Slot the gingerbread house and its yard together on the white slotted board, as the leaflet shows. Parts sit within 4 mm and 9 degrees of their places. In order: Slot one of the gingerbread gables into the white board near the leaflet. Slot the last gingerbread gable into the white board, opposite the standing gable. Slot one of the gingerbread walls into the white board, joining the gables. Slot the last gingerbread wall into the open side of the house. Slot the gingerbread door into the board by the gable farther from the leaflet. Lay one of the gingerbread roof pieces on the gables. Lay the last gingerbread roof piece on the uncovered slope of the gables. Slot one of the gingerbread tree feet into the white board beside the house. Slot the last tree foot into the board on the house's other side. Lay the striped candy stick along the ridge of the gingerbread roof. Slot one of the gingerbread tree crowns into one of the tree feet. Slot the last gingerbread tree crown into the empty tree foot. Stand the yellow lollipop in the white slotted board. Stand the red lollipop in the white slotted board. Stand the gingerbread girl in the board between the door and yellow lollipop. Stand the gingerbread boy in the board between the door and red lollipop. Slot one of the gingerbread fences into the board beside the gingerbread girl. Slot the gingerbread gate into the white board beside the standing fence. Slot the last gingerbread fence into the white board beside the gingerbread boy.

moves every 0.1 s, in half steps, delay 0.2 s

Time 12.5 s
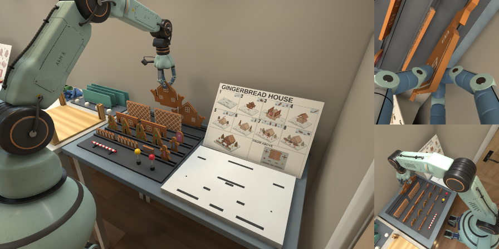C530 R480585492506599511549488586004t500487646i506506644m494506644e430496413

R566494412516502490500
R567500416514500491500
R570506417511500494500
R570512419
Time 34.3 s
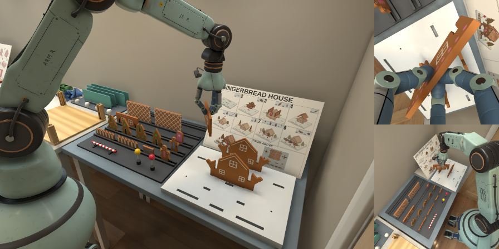C530 R526584420497600501600503497004t500488646i506506644m494506644e450495390

R590498437499536498500
R590510437500534500500
R589530440500534500500
R583548446499532498500
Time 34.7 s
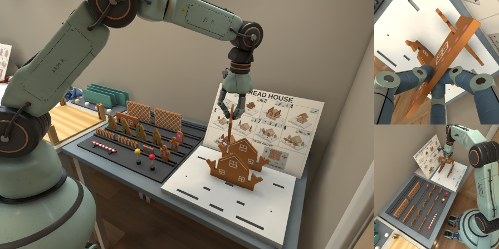C530 R545583406497600501595503470004t500488646i506506644m494506644e464505386

R569560456499526498500
R553566464499522498500
R533558479499514498500
R514546493
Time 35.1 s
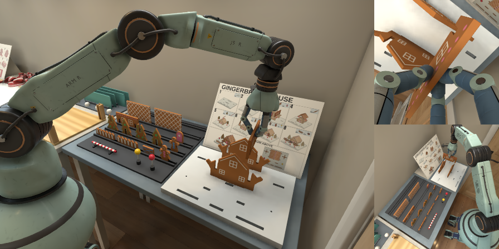C530 R560595396497600502587503451004t500488646i506506644m494506644e477521381

R502524499
hold
R500500500
hold
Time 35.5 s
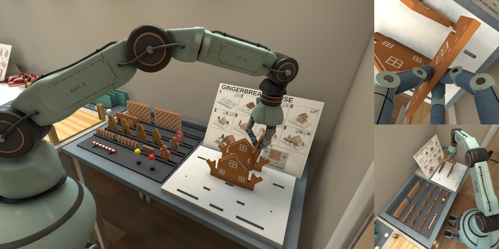C530 R562602395497600502586503449004t500488646i506506644m494506644e479524381

R501502502
R500510500501500504500
R500522500504498505500
R499528498
R499528498501500502500
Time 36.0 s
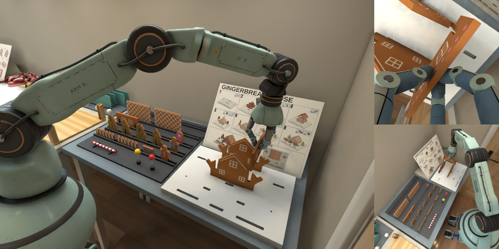C530 R562603395496600502586505450004t500488646i506506644m494506644e480527381

R500528500i488489491
R500528500
R500526500
R500524500
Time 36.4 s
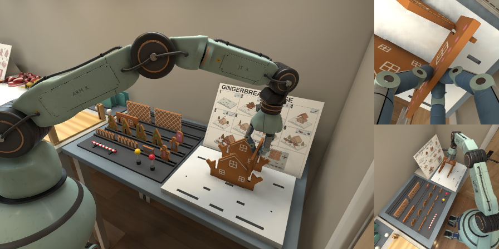C530 R562610395495600503586506450004t500488646i506506644m494506644e482529381

R500522500
R502522499
R502522499
R500524500
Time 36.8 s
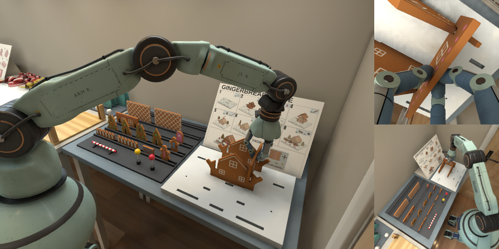C530 R562615395495600503586506450004t500488646i506506644m494506644e483531381

R500524500
R500528500
R500528500
R498524501
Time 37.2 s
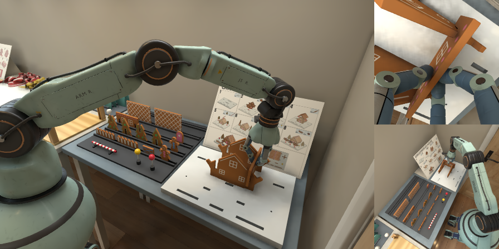C530 R563620395495600503586506450004t500488646i506506644m494506644e483533381

R500518500
R500512500
hold
hold
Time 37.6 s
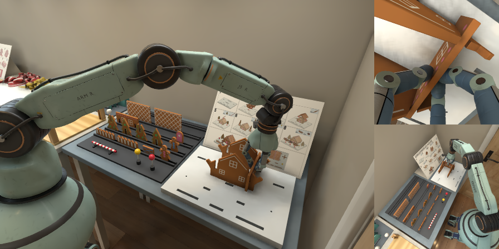C530 R563625395495600503586506450004t500488646i506506644m494506644e484535381

Rt500508496i494494496m506494496
R500500500t500499500i499500500m500499500
Rt500498500i502501500m498501500
R500496500t500496500i504502500m497502500
R500480500t500490500i511505501m489505501
R500464500t500484500i519509502m481509502
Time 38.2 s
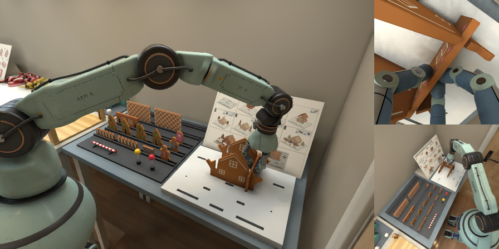C530 R562625395495600503586506450008t500485647i507507644m492507644e484535381

R494458502500498500500t500488500i516507502m484507502
R484454508500496500500i510504501m490504501
R461446521500490500500t500499500i504501501m497501501
R438442533500484500500
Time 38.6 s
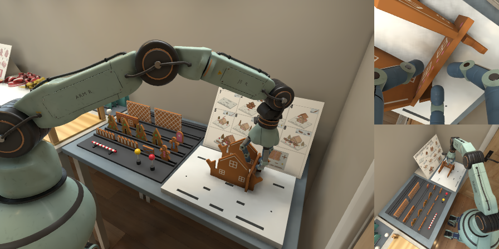C530 R562618395495600503587506451040t500471646i523515646m476515646e482529381

R422446543500478500500
R414452551500476500500
R410462556500474500500
R411472558500472500500
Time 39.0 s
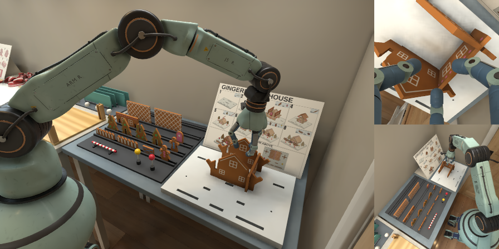C530 R548606403496600503593505463043t500470647i526515647m475515646e469511386

R409482561500468500500
R407488566501466502500
R410494567501468502500
R410500569500466500500
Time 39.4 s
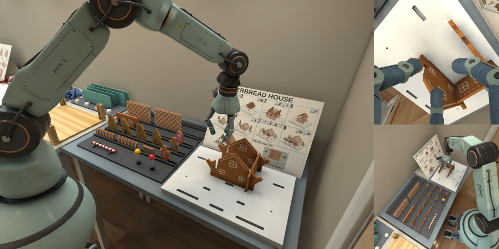C530 R528601416496600502599504484043t500470647i526515647m475515647e455499391

R414504568500466500500
R413508570500464500500
R413510570500464500500
R413512570502464499500
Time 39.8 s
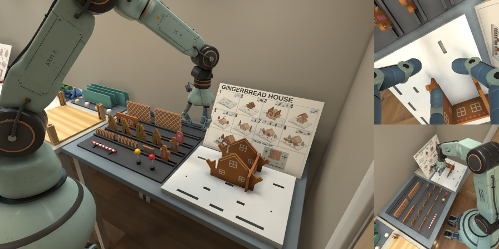C530 R509601430497600500600503509043t500470647i526515647m475515647e443493397

R415516570502464499500
R415516570502464499500
R415518570501466502500
R417520569501466502500
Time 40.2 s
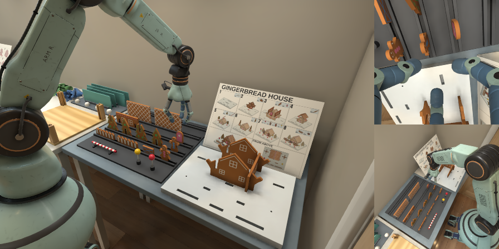C530 R490604446498600500593502536043t500470647i526515647m475515647e435491402

R415522570502466499500
R416522567502466499500
R416522567500468500500
R416522567502470499500
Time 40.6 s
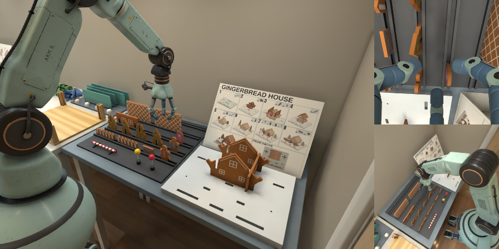C530 R471608461499600500581501559043t500470647i526515647m475515647e429492409

R415522570502470499500
R416524567502472499500
R414524568503474501500
R413524566501476502500
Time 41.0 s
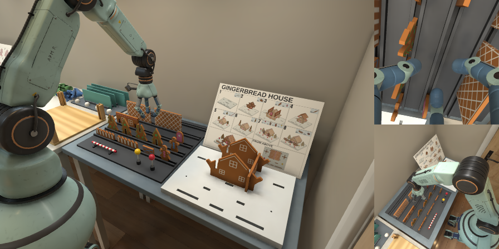C530 R453613476500600499565500576043t500470647i526515647m475515647e423495417

R415522565500480500500
R418524562502486499500
R433520550503492501500
R449514536
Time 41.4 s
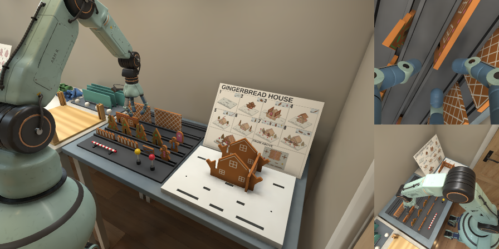C530 R434618490501600499552500585043t500470647i526515647m475515647e416501426

R475506518
hold
hold
hold
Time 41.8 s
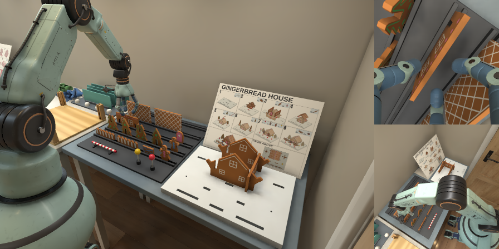C530 R425621496500600500550500587043t500470647i526515647m475515647e413504429

hold
hold
R500514500t500512500i490494500m510494500
R499528498
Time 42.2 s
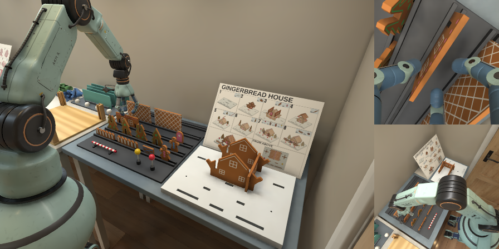C530 R425621496500600500550500587043t500470647i526515647m475515647e414504429

R497532499t500512500i489493500m510494500
R497530499t500508500i492495500m508495500
R499518498t500505498i494496497m506496497
R500506500t500504500i495497500m504498500
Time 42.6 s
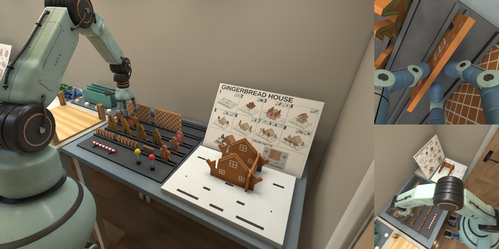C530 R425627496500600500550500587018t500484647i515508647m485509647e414506432

Rt500504498i494497497m505497497
Rt500510496i488493494m511493494
Rt500515491i482489487m518489487
Rt500515492m516489489
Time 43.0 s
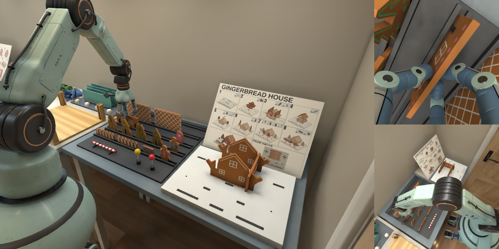C530 R425628496500600500550500587008t500486646i509507646m490507645e414507432

Rt500516492i486489490
Rt500515492m513490491
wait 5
R500496500
R500482500
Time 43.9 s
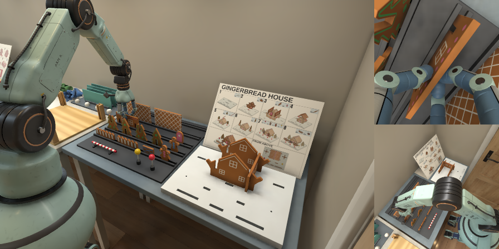C530 R425628496500600500550500587004t500487646i506506644m494506644e414507432

R502468499
R506464498
R514466491500496500500
R535460479500488500500
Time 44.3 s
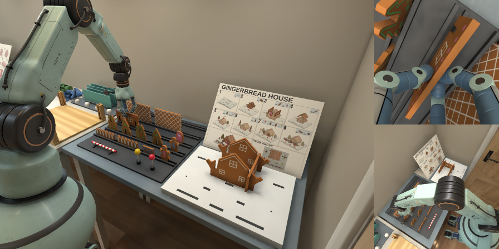C530 R426622496500600500550500587004t500487646i506506644m494506643e414504430

R557456464497482499500
R574456452497476499500
R579456448498472501500
R580460445498470501500
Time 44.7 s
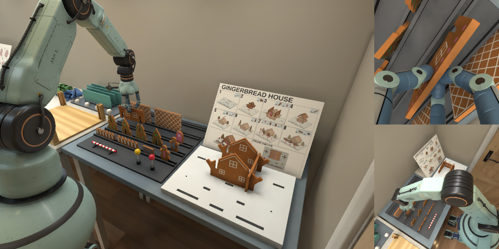C530 R437613489500600500538500592004t500487646i506506644m494506643e417498422

R583462446497468499500
R584464444497466499500
R586464443497464499500
R583468442497464499500
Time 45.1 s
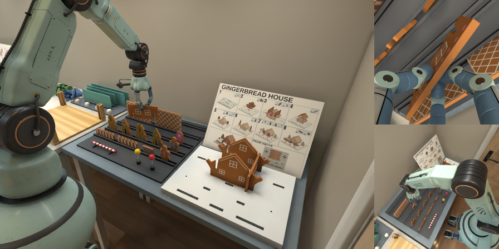C530 R454605477500600499516500599004t500487646i506506644m494506643e422493413

R581470443497464499500
R577476442499464498500
R576478440499462498500
R575484436498462501500
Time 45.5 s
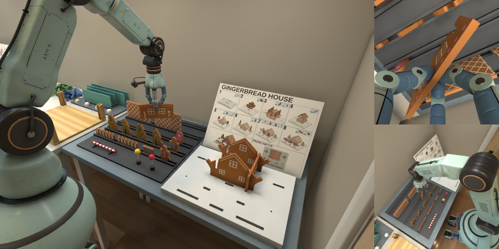C530 R472599464501600499488501599004t500487646i506506644m494506643e427490406

R574490435498464501500
R571498433497464499500
R571502431497462499500
R572506429497462499500
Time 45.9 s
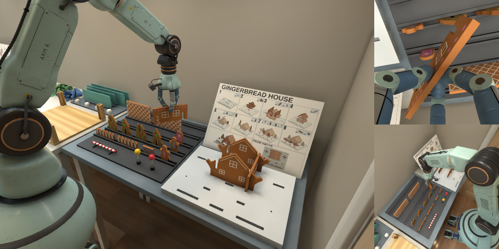C530 R488596450501600499461501592004t500487646i506506644m494506643e432489401

R576508428499464498500
R577506431499466498500
R580504432497466499500
R584502433497466499500
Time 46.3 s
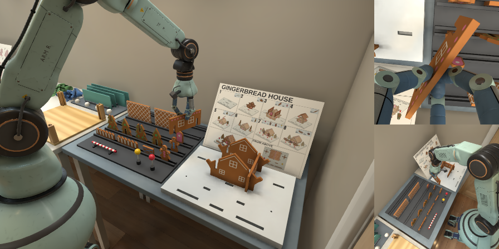C530 R504598435501600499438502578004t500487646i506506644m494506643e439491396

R583500436499468498500
R581500436499470498500
R581500436497474499500
R572504446497480499500
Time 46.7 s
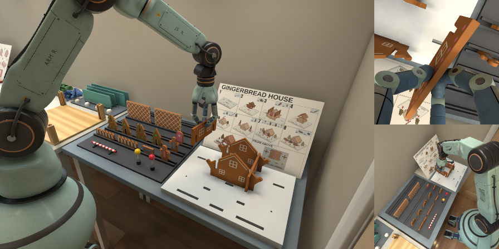C530 R522598420502600499421502561004t500487646i506506644m494506643e449495392

R557508458499484498500
R532506478
hold
R500498500
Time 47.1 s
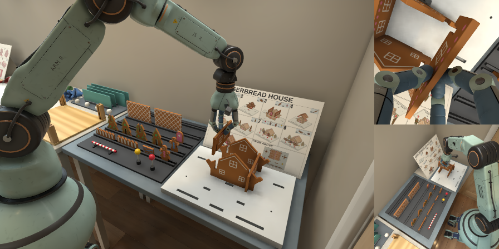C530 R535599411502600499414503551004t500487646i506506644m494506643e457500390

hold
R500502500
R502512499
R503520497
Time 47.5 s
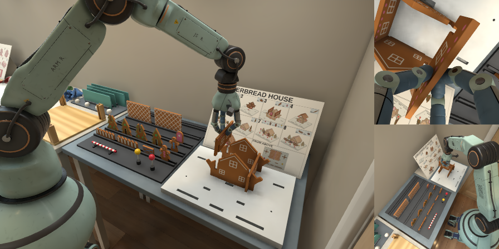C530 R535599411503600498414503551004t500487646i506506644m494506643e457500390

R503514497500498500500
hold
hold
hold
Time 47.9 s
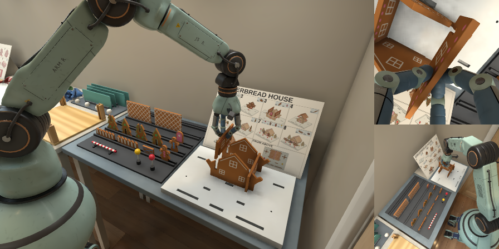C530 R535602411503600498414503551004t500487646i506506644m494506643e458501390

R499510503497500499500
R499520503
R499526503
R500526500
R500528500
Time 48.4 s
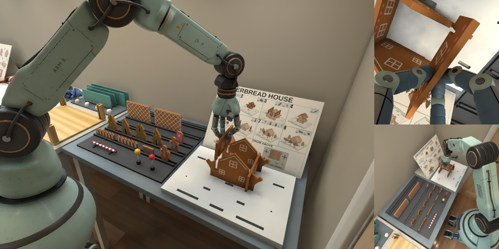C530 R535605411503600497414504551004t500487646i506506644m494506643e459502391

R500528500
R498526501
R498524501
R498522501
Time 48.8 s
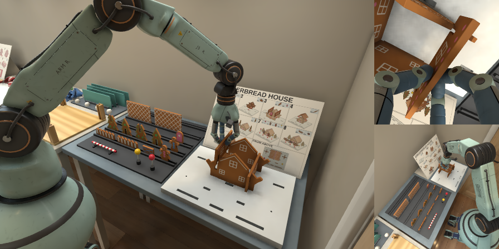C530 R535611411503600497414504551004t500487646i506506644m494506643e461505391

R500522500
R500522500
R500522500
R500526500
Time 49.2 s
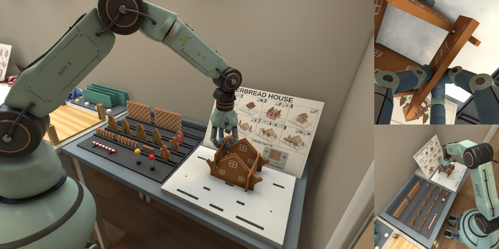C530 R535616411503600497414504551004t500487646i506506644m494506643e463507392

R500528500
R498528501
R498524501
R500518500
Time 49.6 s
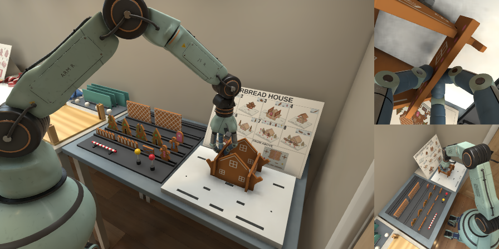C530 R535621411503600497414504551004t500487646i506506644m494506643e465509393

R500512500
hold
hold
R500500500
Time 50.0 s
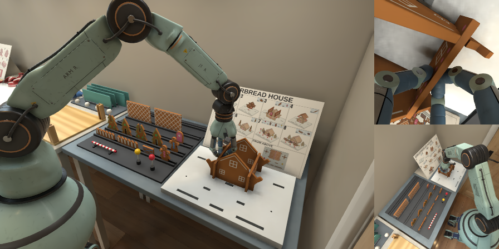C530 R535625411503600497414504551004t500487646i506506644m494506643e466511393

hold
Rt500512494i490492493m510492493
Rt500504498i496497498m504497498
R500498500t500499500i501500500m499501500
R500496500t500497500i503502500m497502500
R500494500t500496500i504502500m496502500
R500482500t500483500i519509501m484508502
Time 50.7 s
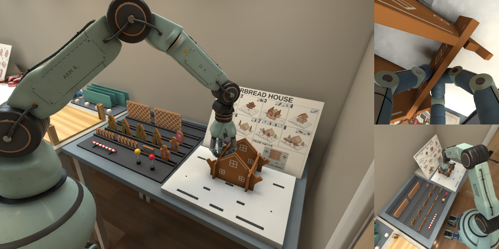C530 R535625411503600497414504551007t500485646i507506645m493507644e466510393

R498468501t500479500i523511502m479510503
R497464503498502501500t500484500m481509502
R493468505498508501500
R483468511500516500500
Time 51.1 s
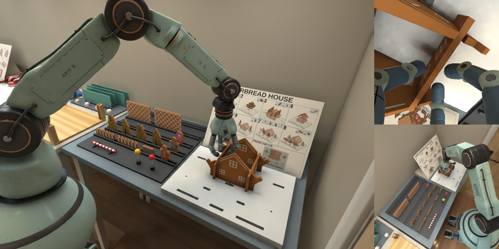C530 R535620411504600497414504551042t500468647i524515646m477514646e464508393

R473470519500522500500m497501500
R465472526497528499500
R459476528497534499500
R457480528498536501500
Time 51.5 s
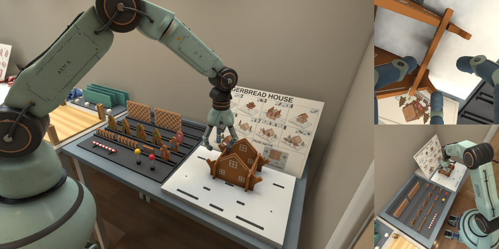C530 R530613414503600496421505562055t500464647i531518646m469518646e458503394

R459484528500536500500
R462488529500538500500
R464490528498536501500
R465492528498536501500
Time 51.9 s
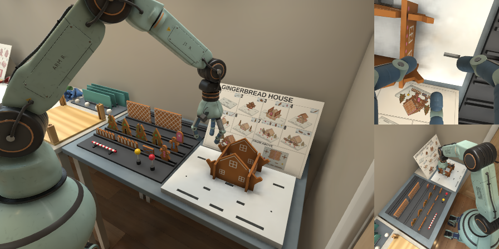C530 R521609420503600494441506581056t500464647i531518646m469518646e452499396

R467494527498536501500
R467496527500536500500
R467500531499536498500
R469502531497536499500
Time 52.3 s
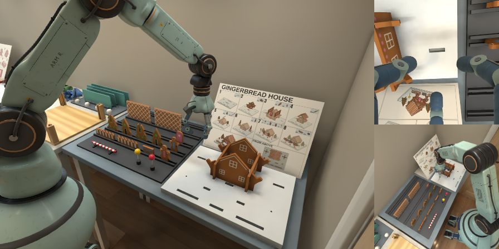C530 R514608426501600492466507594056t500464647i531518646m469518646e448497398

R467506531498536501500
R469508533500536500500
R472510534500536500500
R472514534500536500500
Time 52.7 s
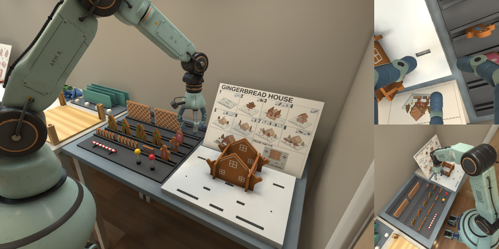C530 R506608433499600491492509599056t500464647i531518646m469518646e445497401

R473518536500538500500
R473522536497538499500
R473524537497536499500
R470528541500534500500
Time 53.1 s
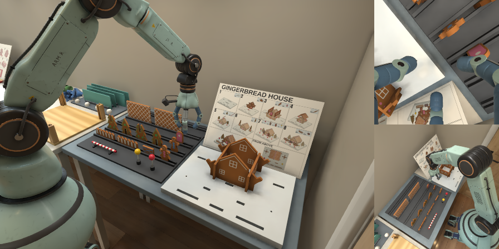C530 R500612441497600491520509597056t500464647i531518646m469518646e445499406

R470528541500534500500
R474526535500528500500
R480520527500518500500
R490512514500510500500
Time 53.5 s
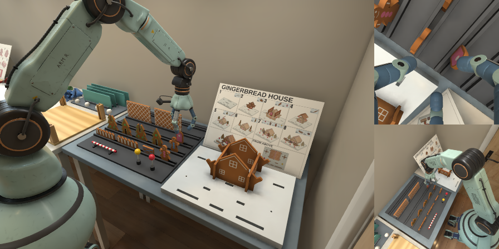C530 R494618449495599490545511589056t500464647i531518646m469518646e445502411

hold
R500500500
hold
hold
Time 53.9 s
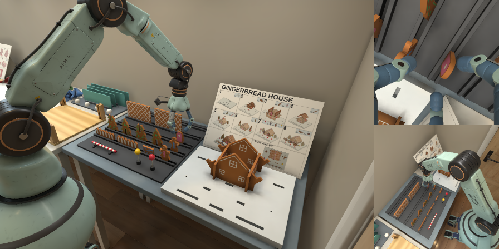C530 R492620452495599491550511586056t500464647i531518646m469518646e445503412

R501498502
Re493508494
R500498500e487518488
Re484526485
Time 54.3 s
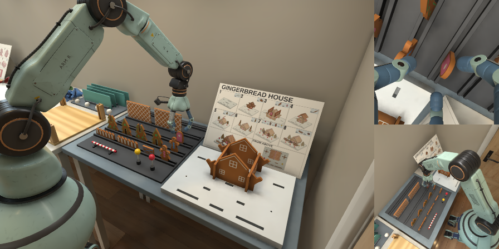C530 R492620452495599491550511586056t500464647i531518646m469518646e444504412

Re484526485
Re486526486
R501500502e487526488
Re490524489
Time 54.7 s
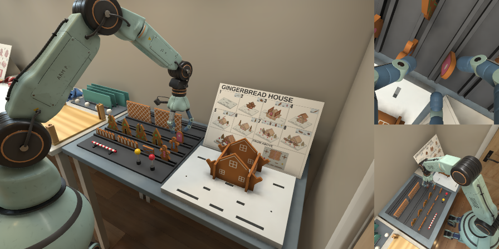C530 R492619452495599491550511586056t500464647i531518646m469518646e441510409

R500500500e490520491
R502502499e493514494
Re497508497
hold
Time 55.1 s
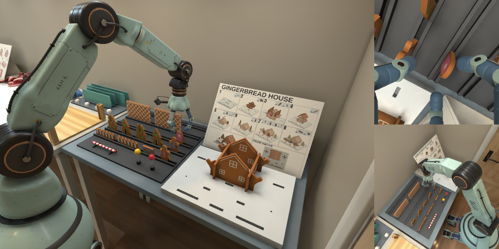C530 R492620452495599491550510586056t500464647i531518646m469518646e439514407

hold
hold
R500504500
R501514502
R501528502
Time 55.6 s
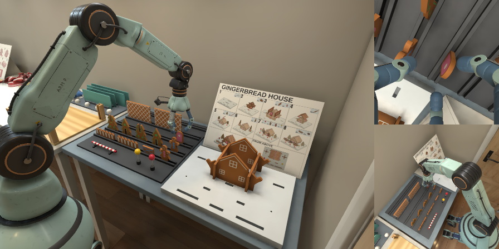C530 R492620452495599491550511586056t500464647i531518646m469518646e439514407

R501538502
R501540502
R501538504
R501532502
